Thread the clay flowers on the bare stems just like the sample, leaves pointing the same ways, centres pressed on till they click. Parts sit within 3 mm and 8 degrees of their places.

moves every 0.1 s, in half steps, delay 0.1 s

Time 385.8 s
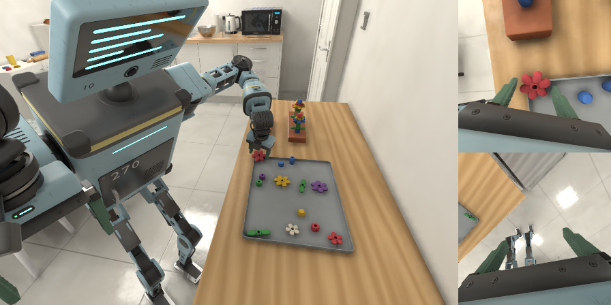C535 R441573293501600500436500423110e364518296 L526657461499596528586515451068e508575515

hold
L500500500
L500500500500500500486
hold
hold
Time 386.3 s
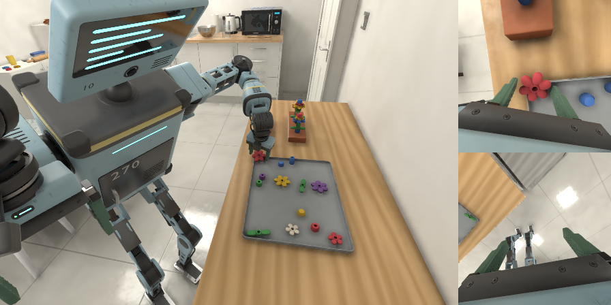C535 R441573293501600500436500423110e364518296 L526657461499596528586515451058e508575515

hold
hold
L500500500500500500496
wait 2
L500468500498498499508e485490512
L500434500495496497500e470482520
L499408502493494498500
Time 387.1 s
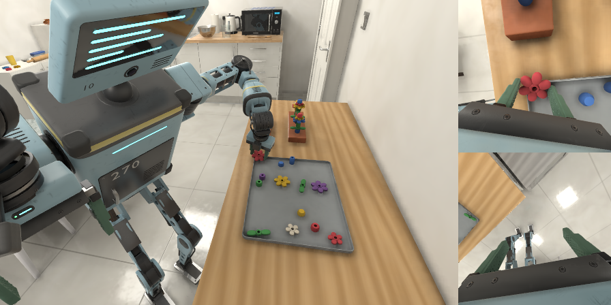C535 R441573293501600500436500423110e364518296 L527651461500597526587513452057e505573517

L499400511494492500500
L505400528492492500500
L509412549492490500500
L511430574492490500500e408466537
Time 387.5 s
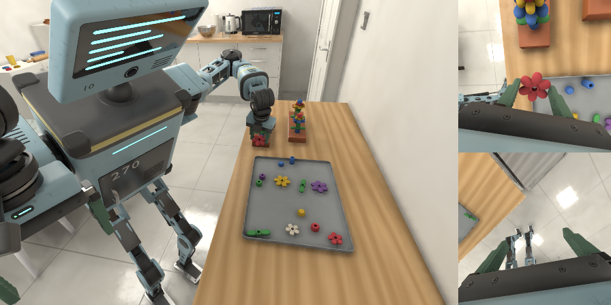C535 R441573293501600500436500423110e364519296 L527630467499598520590510457057e492565523

L514450592492490500500e405474531
L516468599494492500500e409478524
L517478603493492498500e417482516
L517480603493492498500e428488511
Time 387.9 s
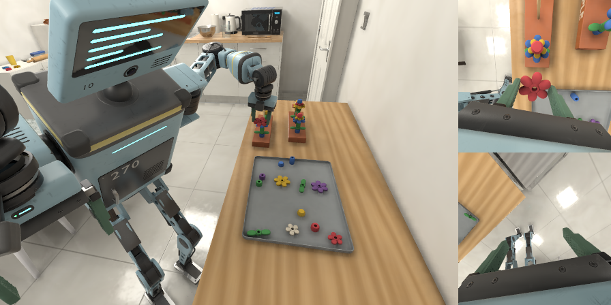C535 R441573293501600500436500423110e364519296 L530622485498599515592508462057e473560529

L517480605495492497500e440494508
L517480605495492497500e453498504
L517480605493492498500e462502504
L517480605493492498500e472504503
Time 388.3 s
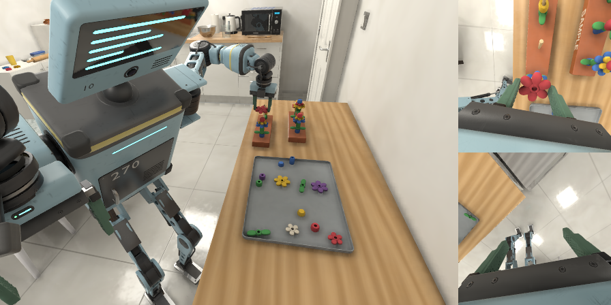C535 R441573293501600500436500423110e364519296 L534618510499600509595504468057e462559530

L515480606495492497500e484506502
L517480605495492497500e494506502
L517482605495492497500e504506501
L517494603494492500500e517510502
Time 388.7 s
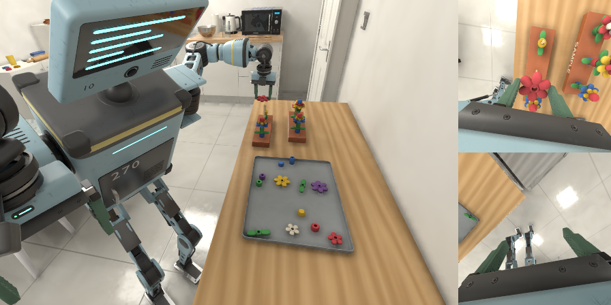C535 R441573293501600500436500423110e364519296 L537614530501600505596501473057e460561531

L515508597494492502500e527512501
L512526569496494501500
L508536539498494501500
L505526513
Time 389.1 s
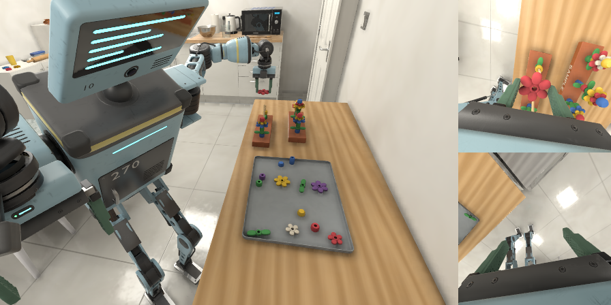C535 R441573293501600500436500423110e364519296 L540617547500600500597500478057e465564531

hold
hold
hold
L509518494500500500509
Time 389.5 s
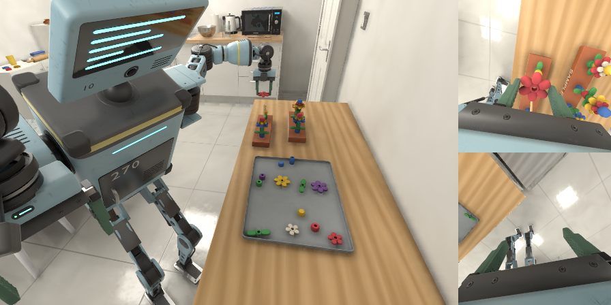C535 R441573293501600500436500423110e364519296 L540619548500600500598500479057e465564531

L517538487
L517552487498502501500
L509556494
L503548497e505522503
